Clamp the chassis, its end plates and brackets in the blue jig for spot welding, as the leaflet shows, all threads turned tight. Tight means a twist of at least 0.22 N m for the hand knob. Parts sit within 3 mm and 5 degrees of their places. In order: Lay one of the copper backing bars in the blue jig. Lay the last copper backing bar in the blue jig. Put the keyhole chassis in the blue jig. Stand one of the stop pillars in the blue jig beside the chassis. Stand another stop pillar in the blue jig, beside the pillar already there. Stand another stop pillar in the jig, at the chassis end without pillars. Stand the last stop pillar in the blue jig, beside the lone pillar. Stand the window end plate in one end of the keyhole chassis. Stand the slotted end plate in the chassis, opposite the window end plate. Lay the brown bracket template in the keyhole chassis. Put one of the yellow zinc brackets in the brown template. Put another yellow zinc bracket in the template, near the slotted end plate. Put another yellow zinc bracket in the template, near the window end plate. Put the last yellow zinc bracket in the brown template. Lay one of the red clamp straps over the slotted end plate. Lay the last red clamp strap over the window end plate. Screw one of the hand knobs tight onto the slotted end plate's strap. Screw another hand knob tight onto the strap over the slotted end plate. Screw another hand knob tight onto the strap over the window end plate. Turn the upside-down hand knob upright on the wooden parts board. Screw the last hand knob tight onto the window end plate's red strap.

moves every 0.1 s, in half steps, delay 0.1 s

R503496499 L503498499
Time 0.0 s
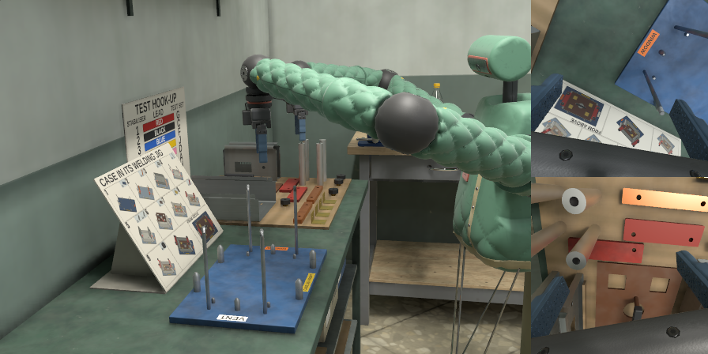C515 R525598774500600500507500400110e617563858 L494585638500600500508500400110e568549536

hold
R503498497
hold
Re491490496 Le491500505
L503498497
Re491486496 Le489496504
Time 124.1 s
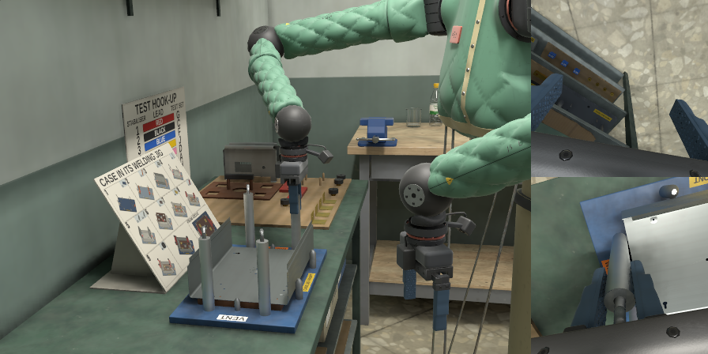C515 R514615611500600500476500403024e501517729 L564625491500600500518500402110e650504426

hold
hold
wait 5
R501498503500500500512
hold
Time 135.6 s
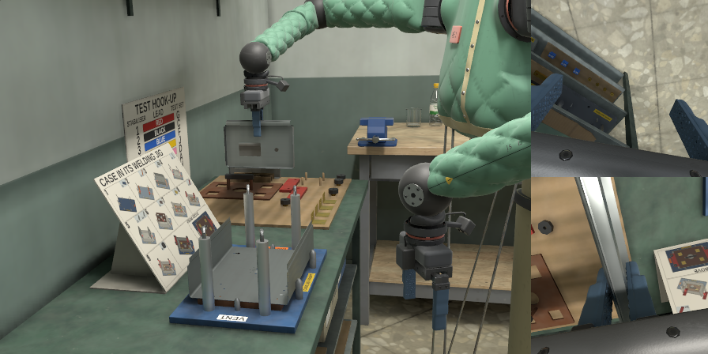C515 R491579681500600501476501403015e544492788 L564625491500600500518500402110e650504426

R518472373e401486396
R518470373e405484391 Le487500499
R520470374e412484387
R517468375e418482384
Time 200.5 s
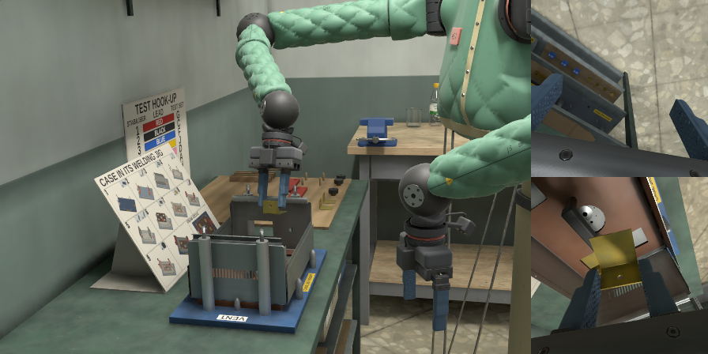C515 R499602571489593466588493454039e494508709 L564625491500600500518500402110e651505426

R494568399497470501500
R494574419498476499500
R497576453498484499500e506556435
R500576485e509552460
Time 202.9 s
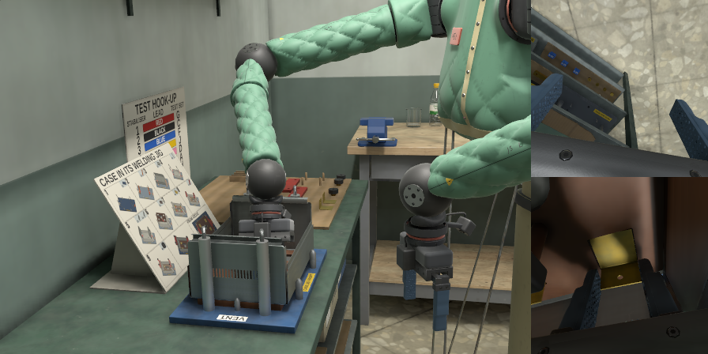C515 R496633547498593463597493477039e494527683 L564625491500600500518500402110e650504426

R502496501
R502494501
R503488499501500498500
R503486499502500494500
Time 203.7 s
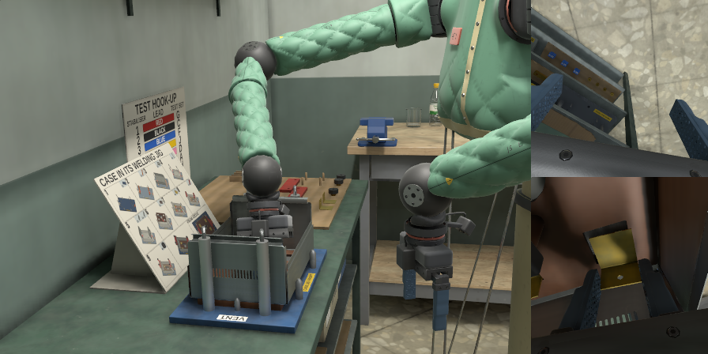C515 R497631546503594466597489476039e494526681 L564625491500600500518500402110e651504426

hold
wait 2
R500500504506502502500
R498504506511502505500
R498506504
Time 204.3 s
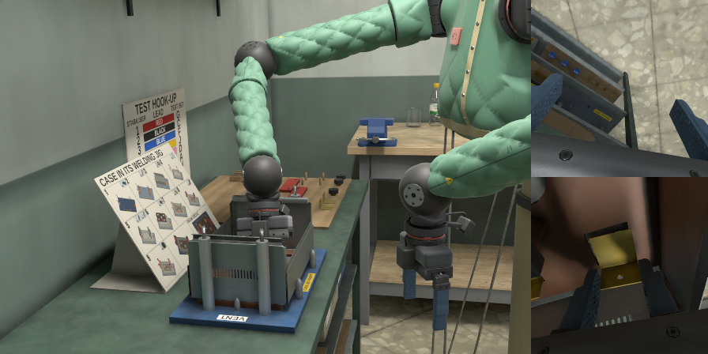C515 R496632547502595468596490476039e494526680 L564625491500600500518500402110e651504426

R501506503504500502500
R502504501
R500502500499500502500e502504486
R503496503500500500500e502508490
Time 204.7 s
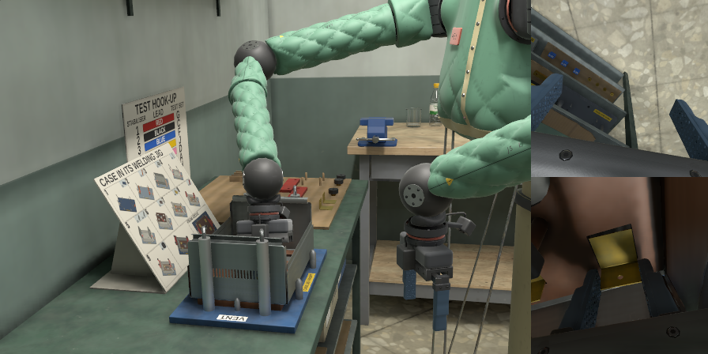C515 R496633546500596471597492475039e494526677 L564625491500600500518500402110e651504426

Re502508490
hold
hold
hold
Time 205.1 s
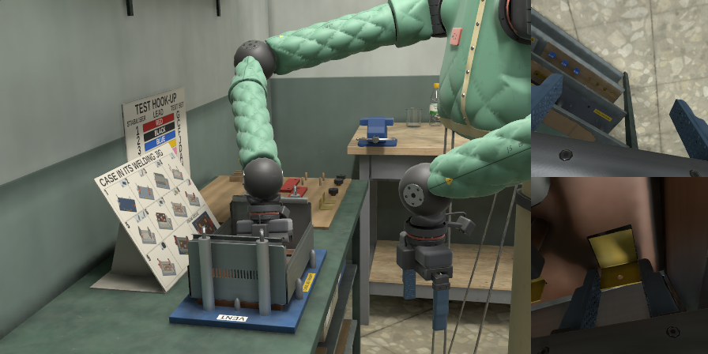C515 R496633547500596471597492475039e494525677 L564625491500600500518500402110e651505426

hold
R503490503497500501500
R503484503493500501500
R502482505490498502500
R502486505490498502500
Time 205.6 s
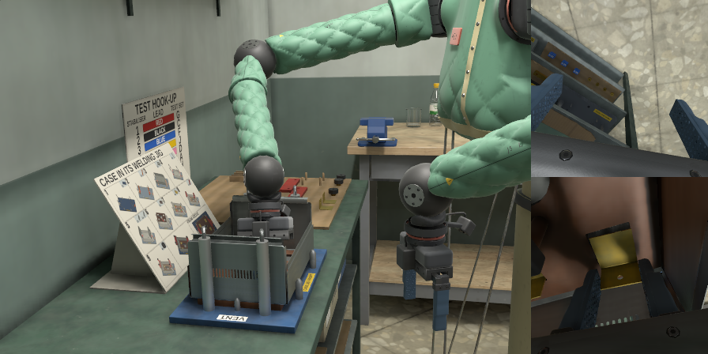C515 R496631547500595468597492476039e493525679 L564625491500600500518500402110e651505426

R500492504493500501500
R503496503496500500500
hold
hold
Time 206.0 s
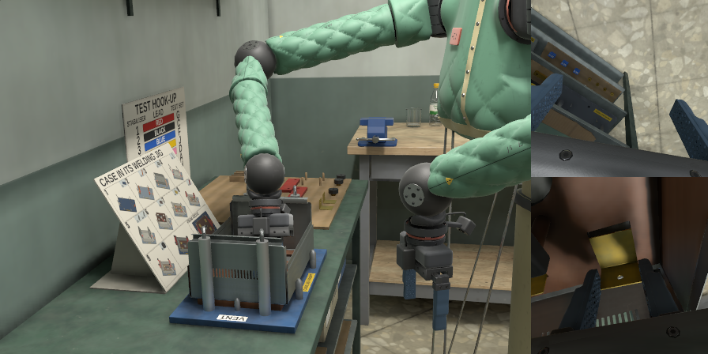C515 R496630547499593464597492477039e494526682 L564625491500600500518500402110e651505426

R502498501
R502502501
R502506501
R504506502
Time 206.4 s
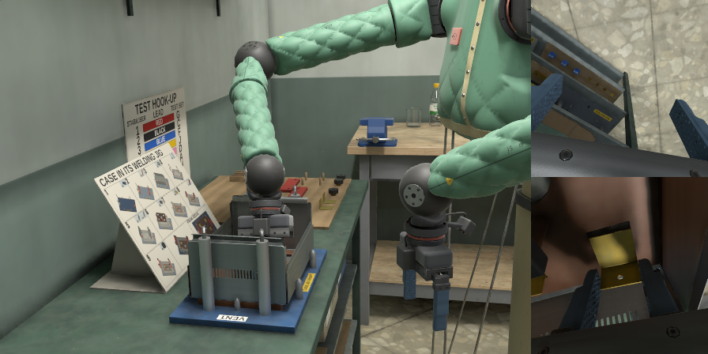C515 R496631547499593464597492477039e494526682 L564625491500600500518500402110e651505426

R503504503
R500504504
R500504504502500501500
R501504503507500505500
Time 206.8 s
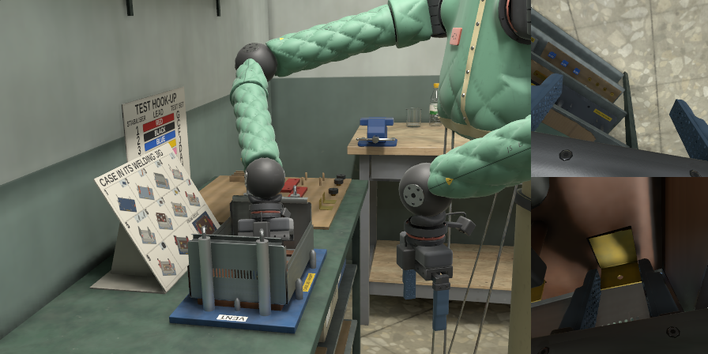C515 R496633547499593464597492477039e494527682 L564625491500600500518500402110e651505426

R502504501510500507500
R503504499512500507500
R502504501512500507500
R504502502508500506500
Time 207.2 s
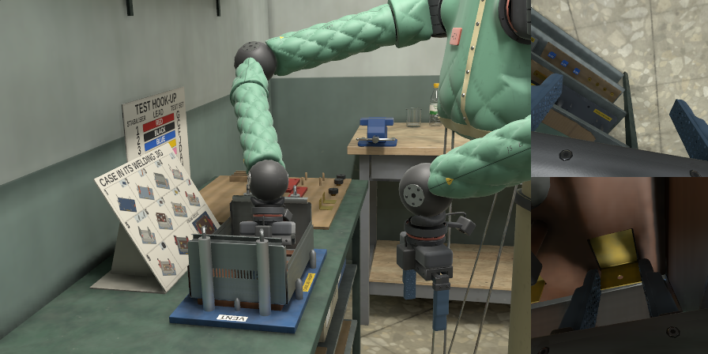C515 R496634547495596471597498476039e494526677 L564625491500600500518500402110e651505426

R503502503
hold
R501496503
hold
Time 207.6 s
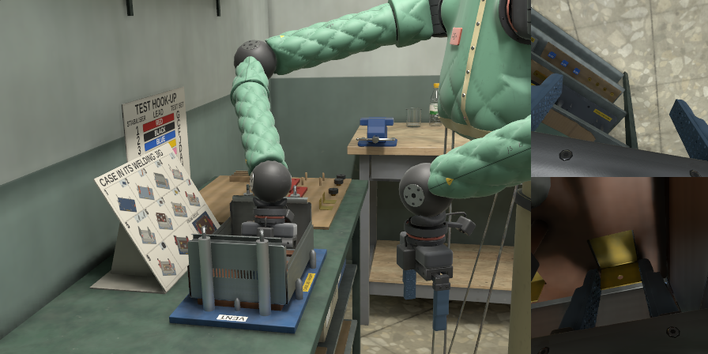C515 R496635547494596474597500476039e494525675 L564625491500600500518500402110e650505426

hold
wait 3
R503496503500500500513
hold
hold
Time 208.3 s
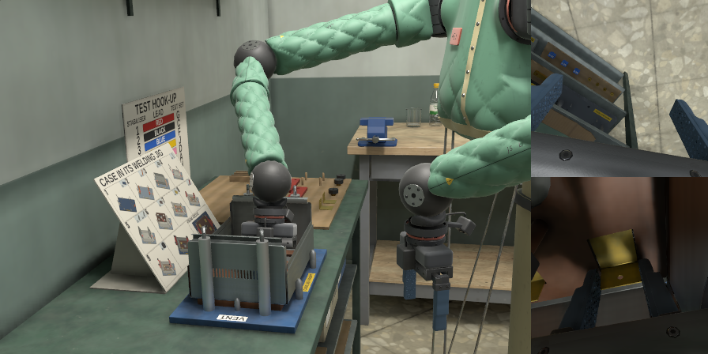C515 R496635547494596474597500476039e494525675 L564625491500600500518500402110e651505426

hold
hold
hold
R502478501
R502452501
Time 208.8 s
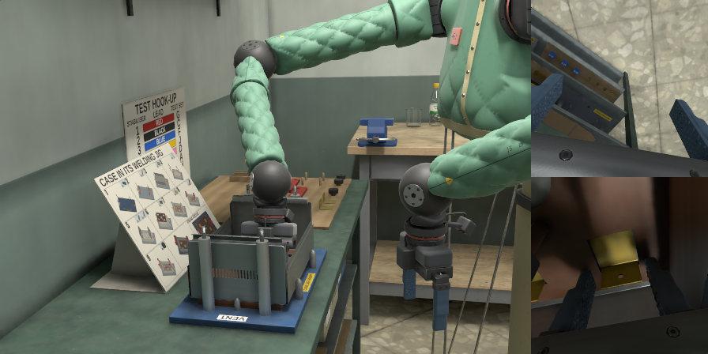C515 R496635547494596474597500476052e494525675 L564625491500600500518500402110e651505426

R501420503
R502396505e490440509
R503376503e490430509
R501376507500500500500e492432514
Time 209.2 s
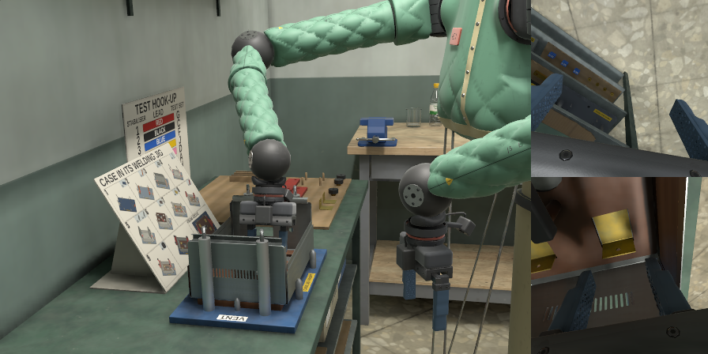C515 R496620547494596474597500476052e492517678 L564625491500600500518500402110e651505426

R500394530500506500500e494442528
R496418559500514500500e497452553
R492448595500524500500e501470579
R489472620500530500500e506486603
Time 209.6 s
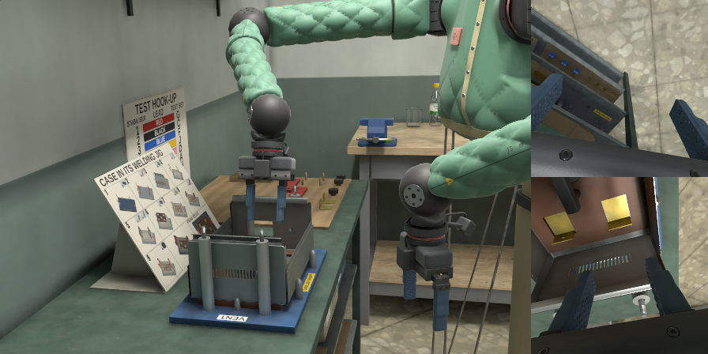C515 R496598552492596474596500472052e491503686 L564625491500600500518500402110e650505426

R490482633498532499500e512488614
R495482633500532500500
R496480634500534500500
R499482633500534500500e529492615
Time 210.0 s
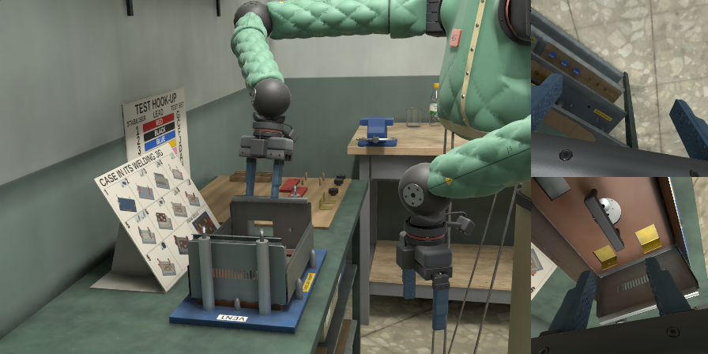C515 R494594578486596476587500451052e494498711 L564625492500600500518500402110e651505426

R502488632500534500500e535494611
R504494632500534500503e541498612
R510508633501534498500e547510612
R514516635500534500500e553514608
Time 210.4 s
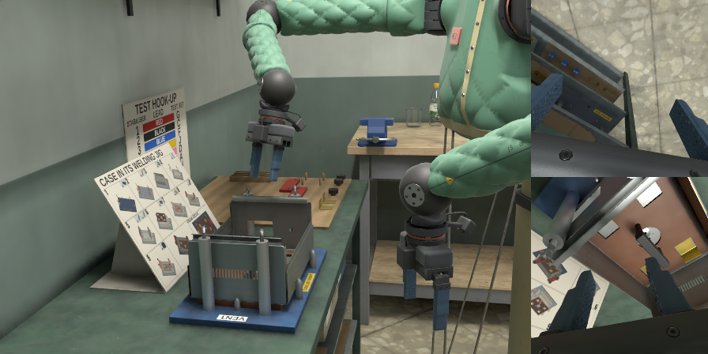C515 R495591606480596479572500431052e503497737 L564625491500600500518500402110e651505426

R520526631502534501500e555522598
R526534627502534501500e559526595
R529538624500532500500e566526594
R535542624500532500500e572530590
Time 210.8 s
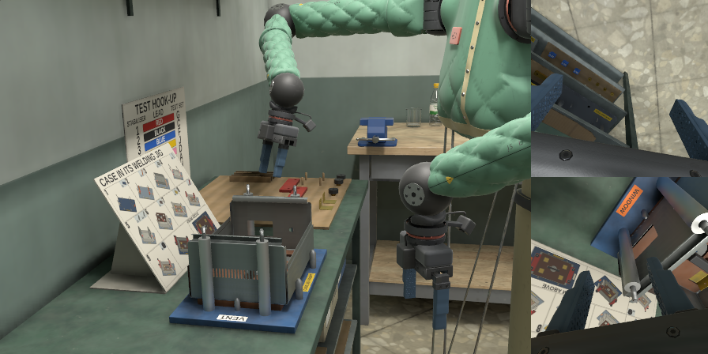C515 R499596633476596485553500415055e516500760 L564624491500600500518500402110e651504426

R539538622500534500500e575522587
R545542622500534500500e583524586
R548540621500534500500e589524582
R552540616502532501500e588518578
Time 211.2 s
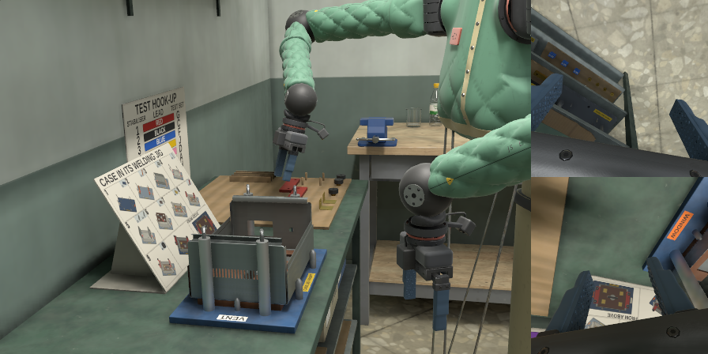C515 R506604655473596490534500406055e535506780 L564625491500600500518500402110e651504426

R555540615502532501500e594514576
R558538612500532500500e597508568
R562540614500532500500e602502566
R564538613500532500500
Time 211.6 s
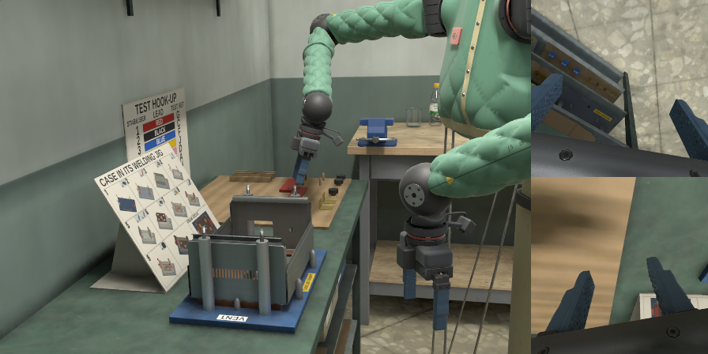C515 R518613679471596497511500401055e556509796 L564625491500600500518500402110e651505426

R567538612502532501500
R563538606502530501500
R556544592500526500500
R542546568500520500500
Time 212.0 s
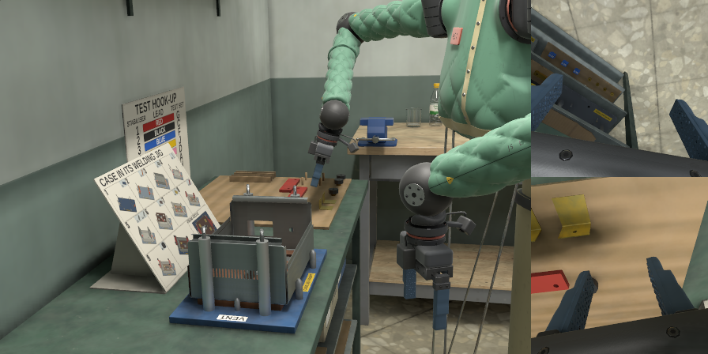C515 R533622705471596505485500401055e580508808 L564624491500600500518500402110e650505426

R525546539500512500500
R511542516
R502524501
R501506498
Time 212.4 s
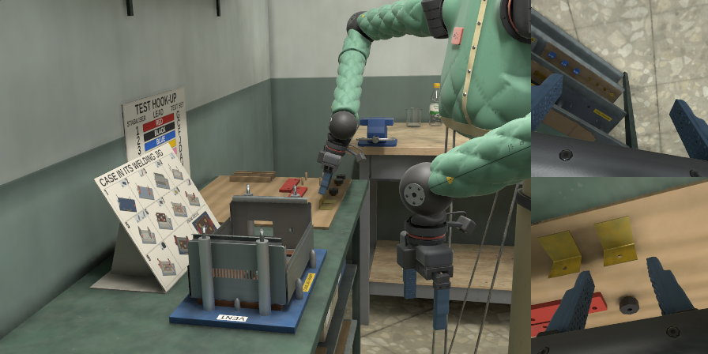C515 R539632714472596507476500403055e586508809 L564624491500600500518500402110e650505426

hold
hold
R504498502
hold
